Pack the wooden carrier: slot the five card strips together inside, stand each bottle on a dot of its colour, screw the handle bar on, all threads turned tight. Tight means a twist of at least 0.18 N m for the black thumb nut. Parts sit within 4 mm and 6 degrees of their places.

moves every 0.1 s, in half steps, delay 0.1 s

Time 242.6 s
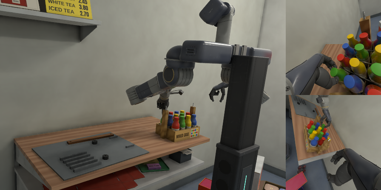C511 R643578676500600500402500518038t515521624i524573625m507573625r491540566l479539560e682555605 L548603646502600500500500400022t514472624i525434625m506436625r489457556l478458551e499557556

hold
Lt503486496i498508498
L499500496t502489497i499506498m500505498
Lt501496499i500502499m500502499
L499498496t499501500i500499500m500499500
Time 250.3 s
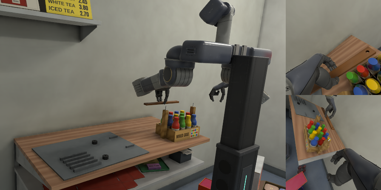C511 R643578676500600500402500518038t515521624i524573625m507573625r491540566l479539560e682555605 L548580646500600500561500421023t515474624i524436625m506436625r490458556l478458551e513545570

L609474510
L603478507e581468531
L571498504
L534518499
L508522497
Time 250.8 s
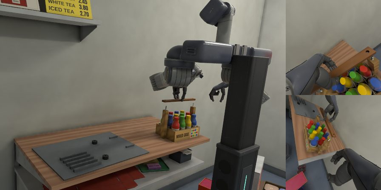C511 R643578676500600500402500518038t515521624i524573625m507573625r491540566l479539560e682555605 L573577649499600500561500421023t515474624i524436625m506436625r490458556l478458551e530540577

L500510497
L498504497
hold
hold
hold
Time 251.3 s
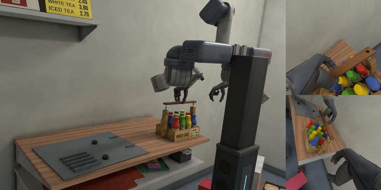C511 R643578676500600500402500518038t515521624i524573625m507573625r491540566l479539560e682555605 L573579649500600500561500420023t515474624i524436625m506436625r490458556l478458551e530541576

hold
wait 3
L499496496
hold
hold
hold
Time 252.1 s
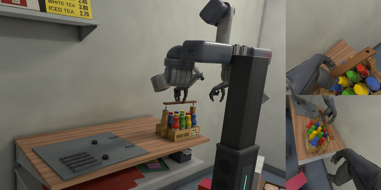C511 R643578676500600500402500518038t515521624i524573625m507573625r491540566l479539560e682555605 L573579649500600500561500420023t515474624i524436625m506436625r490458556l478458551e530541576

L499502496500500497500
L501504494501500494500
L501506494499500496500
L499504496
L500506497
L500508497
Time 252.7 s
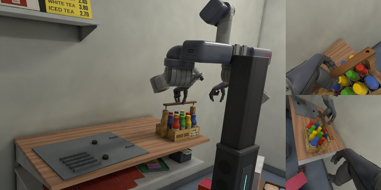C511 R643578676500600500402500518038t515521624i524573625m507573625r491540566l479539560e682555605 L573581648502600499561498420023t515474624i524436625m506436625r490458556l478458551e529543576

L499510496
L498510497
L498506497
L499502496
hold
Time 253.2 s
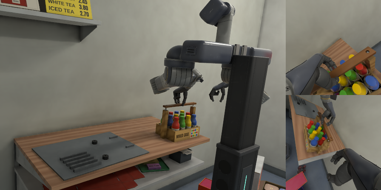C511 R643578676500600500402500518038t515521624i524573625m507573625r491540566l479539560e682555605 L573583648502600499561498420023t515474624i524436625m506436625r490458556l478458551e529544575

hold
L500508497t500482495m500507498r499499500
L500516497
L500520497
L500516497
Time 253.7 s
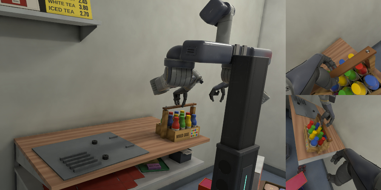C511 R643578676500600500402500518038t515521624i524573625m507573625r491540566l479539560e682555605 L574587648502600499561498421023t514473624i524435625m506435626r489457556l478458551e530545575

L499510496
L499502496500502500500
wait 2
Lt501487497i499507498m500506498
L500498497t500496499i500502499m500502499
Lt500501500i500499500m500499500
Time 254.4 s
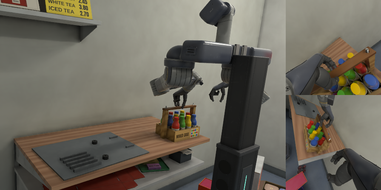C511 R643578676500600500402500518038t515521624i524573625m507573625r491540566l479539560e682555605 L574588648502600499560498420023t515474624i524435625m506435625r489457556l478458551e530546575

L499496496t500502500i500498500m500498500
L498490497t500503500i500497500m500497500
L498482497t500504500i500496500m500496500
L492468496t500508500i500490500m500490500r500502503l501501504
L480458493502498499500t500506500r501503504l500501503
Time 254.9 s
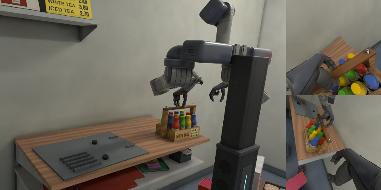C511 R643578676500600500402500518038t515521624i524573625m507573625r491540566l479539560e682555605 L573586648502600499560498420031t515477624i524432625m506431625r489457556l478458551e529545575

L449460486502494499500r500502506l501502506e459486496
L419474479500492500500l500500503
L399492474498492501500r500500502l500500503
L394506470498492501500r500500502l500500502
L394514467500490500500e428520459
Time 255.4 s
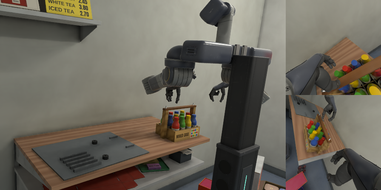C511 R643578676500600500402500518038t515521624i524573625m507573625r491540566l479539560e682555605 L554579644502600500565498424045t515483624i524423625m506423626r490460563l478460557e512546569

L396518466501490502500r500500502e429520453
L399520464500492503500r500500502l501500501e436522449
L402524461498492501500e443524445
L403526459500490500500e447524440
L402528457500490500500l500501501e450524438
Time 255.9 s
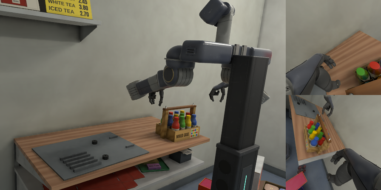C511 R643578676500600500402500518038t515521624i524573625m507573625r491540566l479539560e682555605 L527585635502600500571499429046t515484624i524423625m506423626r490460566l479460559e495553554

L403528456500492500500e455524434
L406528453500492500500e461524432
L408530449500490503500e467522430
L407532448500490503500e473522428
L409530446500492500500e476522425
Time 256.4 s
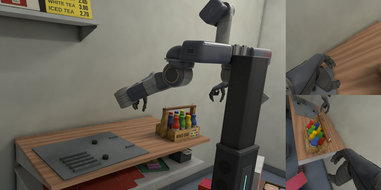C511 R643577676500600500402500518038t515521624i524573625m507573625r491540566l479539560e682555605 L501593623501600500577499436046t515484624i524423625m506423626r490460566l478461560e484559535

L412532444500492500500e481520426
L412532441500490500500e487518427
L414534440501490502500e493518428
L417534438501492502500e497518427
L419534436498492501500e501514432
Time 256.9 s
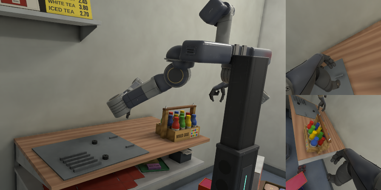C511 R643578676500600500402500518038t515521624i524573625m507573625r491540566l479539560e682555605 L476602608501600500582500443046t515484624i524423625m506423626r490460566l478461560e481565514

L420536435498490501500e505512434
L422540434500490500500e509514436
L423542433500492500500e513514437
L425546432501492502500e515512443
L432552434501492502500e518512451
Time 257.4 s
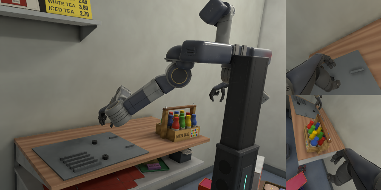C511 R643578676500600500402500518038t515521624i524573625m507573625r491540566l479539560e682555605 L455613591500600500586500449046t515484624i524423625m506423626r490460566l478461560e484568496

L442558441500492500500e519514463
L461556459e517514479
L481548479e512514493
L494526492e507508500
L500508497
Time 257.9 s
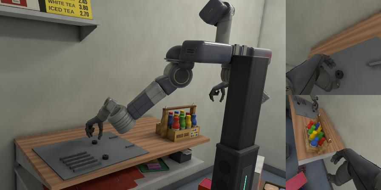C511 R643578676500600500402500518038t515521624i524573625m507573625r491540566l479539560e682555605 L444628580501600500588499453046t515484624i524423625m506423626r490460566l478461560e488572490

hold
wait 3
L502500499
hold
L502498499
hold
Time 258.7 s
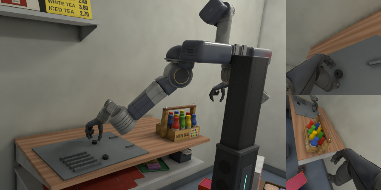C511 R643578676500600500402500518038t515521624i524573625m507573625r491540566l479539560e682555605 L444628580500600500588500453046t515484624i524423625m506423626r490460566l478461560e488572491

hold
L500510497t500496500i500504500m500505500
L502520499t500495500i500505500
L502524499t500495500i500505500m500505500
L500522497t500496500i500505500m500505500
L500514497t500496500i500505500m500505500
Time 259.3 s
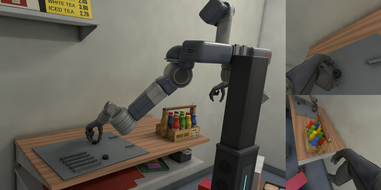C511 R643578676500600500402500518038t515521624i524573625m507573625r491540566l479539560e682555605 L444632580500600500588500453035t515479624i524428625m506429626r490460566l478461560e489573491

Lt500496500i500505500m500506500
Lt500496500i500505500m500506500
Lt500496500i500505500m500506500
Lt500499500i500501500m500501500
Lt501493498i499502499m500502498r500500499l501500499
